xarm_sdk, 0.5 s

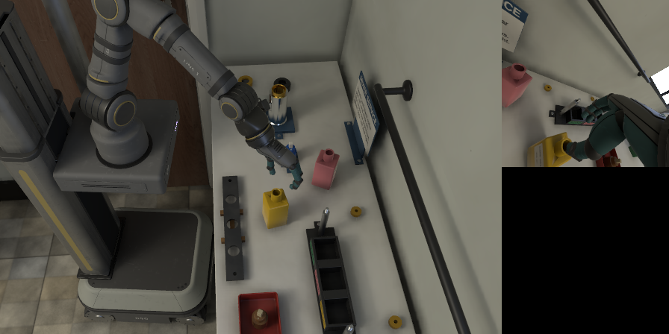R 479 -146 178, 4 -4 -100, 83 -55 5, 46, tips 13 10 104, 17 68 105, 4 68 105. Base. Camera 428 -743 1007, -2 60 -80, 100 4 0
arm.set_servo_cartesian([478.6, -146.2, 178.0, 177.0, 0.7, 56.4])
arm.set_gripper_position(482)
arm.move_thumb(12.8, 10.0, 104.1)
arm.move_index(17.4, 68.2, 105.3)
arm.move_middle(4.0, 68.4, 105.5)
base.move(0.0, 0.0, 0.0)

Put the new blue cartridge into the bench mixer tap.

arm.set_servo_cartesian([500.4, -4.3, 158.7, 178.8, 0.4, 64.0])
arm.set_gripper_position(484)
arm.move_thumb(12.8, 9.6, 104.0)
arm.move_index(17.4, 68.1, 105.4)
arm.move_middle(4.0, 68.5, 105.4)
base.move(-0.1, -0.1, 0.0)
